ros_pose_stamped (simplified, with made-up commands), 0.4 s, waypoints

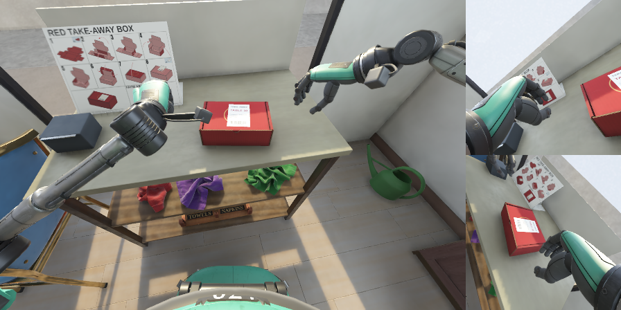R 543 -203 993, 12 13 -98, 66 73 17, 32, tips 15 24 124, 21 70 126, 4 70 125, -12 71 122, -27 73 109. L 527 174 993, 55 12 -83, -80 -19 -56, 15, tips 15 -32 124, 21 -62 125, 4 -62 126, -13 -63 121, -28 -65 109. Base. Head 0 45. Camera 135 1 1287, 62 0 -79, 0 -100 0
right_pose: {position: {x: 0.5427, y: -0.2031, z: 0.9931}, orientation: {x: 0.359, y: 0.929, z: 0.081, w: 0.031}}
right_gripper: {position: 0.0316}
right_thumb: {thumb_x: 0.0150, thumb_y: 0.0235, thumb_z: 0.1244}
right_index: {index_x: 0.0206, index_y: 0.0704, index_z: 0.1259}
right_middle: {middle_x: 0.0037, middle_y: 0.0699, middle_z: 0.1254}
right_ring: {ring_x: -0.0124, ring_y: 0.0712, ring_z: 0.1215}
right_little: {little_x: -0.0273, little_y: 0.0729, little_z: 0.1092}
left_pose: {position: {x: 0.5266, y: 0.1742, z: 0.9929}, orientation: {x: -0.748, y: 0.595, z: -0.188, w: 0.227}}
left_gripper: {position: 0.0153}
left_thumb: {thumb_x: 0.0148, thumb_y: -0.0318, thumb_z: 0.1240}
left_index: {index_x: 0.0208, index_y: -0.0621, index_z: 0.1253}
left_middle: {middle_x: 0.0037, middle_y: -0.0622, middle_z: 0.1256}
left_ring: {ring_x: -0.0128, ring_y: -0.0627, ring_z: 0.1214}
left_little: {little_x: -0.0279, little_y: -0.0648, little_z: 0.1090}
base: {forward: 0.0000, left: 0.0000, turn_left: 0.000}
head: {pan: 0.001, tilt: 0.781}

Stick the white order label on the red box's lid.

right_pose: {position: {x: 0.5427, y: -0.2041, z: 0.9929}, orientation: {x: 0.359, y: 0.929, z: 0.081, w: 0.031}}
right_thumb: {thumb_x: 0.0149, thumb_y: 0.0239, thumb_z: 0.1248}
right_middle: {middle_x: 0.0038, middle_y: 0.0696, middle_z: 0.1246}
right_little: {little_x: -0.0272, little_y: 0.0732, little_z: 0.1096}
left_pose: {position: {x: 0.5265, y: 0.1726, z: 0.9922}, orientation: {x: -0.749, y: 0.593, z: -0.187, w: 0.229}}
left_gripper: {position: 0.0151}
left_thumb: {thumb_x: 0.0147, thumb_y: -0.0317, thumb_z: 0.1240}
left_index: {index_x: 0.0207, index_y: -0.0619, index_z: 0.1255}
left_ring: {ring_x: -0.0128, ring_y: -0.0623, ring_z: 0.1214}
left_little: {little_x: -0.0278, little_y: -0.0648, little_z: 0.1090}
base: {forward: -0.0001, left: 0.0000, turn_left: 0.000}
